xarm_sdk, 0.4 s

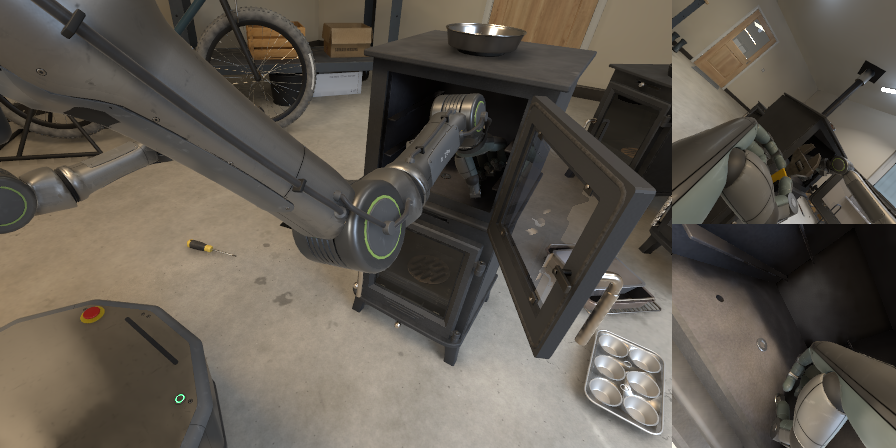R 813 -439 510, 15 -39 -91, 97 21 7, 7, tips 20 38 128, 22 74 130, 8 52 88, -11 48 79, -26 48 70. L 581 -13 599, 0 -100 0, -98 0 -18, 4, tips 21 -39 129, 22 -68 130, 8 -53 74, -12 -52 66, -26 -50 60. Camera 55 -580 921, 66 46 -59, 59 -81 3
right.set_servo_cartesian([812.8, -438.7, 510.4, 175.8, 24.1, 100.7])
right.set_gripper_position(49)
right.move_thumb(20.3, 38.2, 128.3)
right.move_index(21.6, 73.6, 130.2)
right.move_middle(7.8, 51.7, 88.2)
right.move_ring(-11.5, 48.2, 78.6)
right.move_little(-25.7, 47.7, 69.5)
left.set_servo_cartesian([581.2, -13.3, 598.5, -90.7, -79.8, -179.2])
left.set_gripper_position(31)
left.move_thumb(20.7, -38.5, 128.7)
left.move_index(21.7, -67.5, 130.4)
left.move_middle(7.7, -53.3, 74.5)
left.move_ring(-11.8, -51.7, 66.4)
left.move_little(-26.2, -49.6, 60.3)

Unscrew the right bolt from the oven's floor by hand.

right.set_servo_cartesian([812.8, -438.4, 510.4, 175.8, 24.1, 100.7])
right.set_gripper_position(79)
right.move_thumb(20.5, 35.6, 128.4)
right.move_index(20.3, 76.3, 130.2)
right.move_middle(7.8, 51.8, 88.5)
right.move_ring(-11.5, 48.3, 78.8)
right.move_little(-25.6, 46.9, 70.3)
left.set_servo_cartesian([581.2, -13.2, 598.8, -90.5, -79.8, -179.4])
left.set_gripper_position(0)
left.move_thumb(23.7, -61.6, 116.5)
left.move_index(27.6, -43.7, 112.0)
left.move_middle(7.7, -52.5, 75.2)
left.move_ring(-11.9, -51.9, 66.0)
left.move_little(-25.3, -48.8, 61.1)
